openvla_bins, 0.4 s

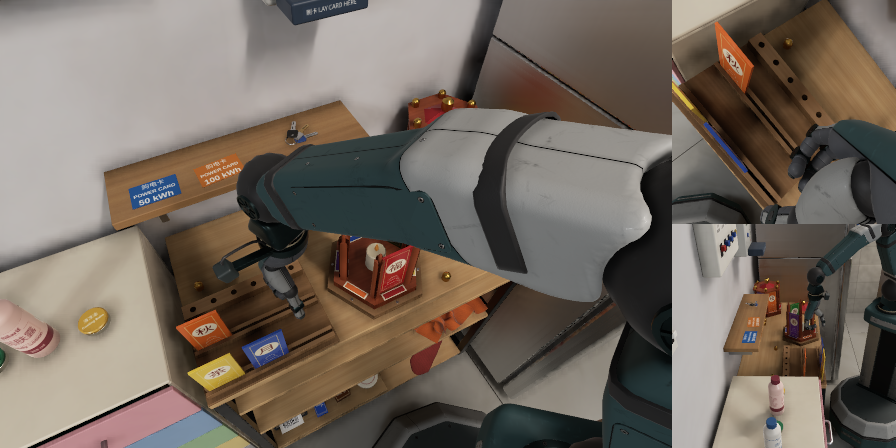R -59 130 580, 35 88 33, -43 -16 89, 17, tips 16 41 124, 23 73 97, 5 74 103. Base. Camera 730, -1 -60 -80

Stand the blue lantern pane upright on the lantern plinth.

97 160 125 129 124 123 44 128 128 128 128 128 128 128 128 128 128 128 128
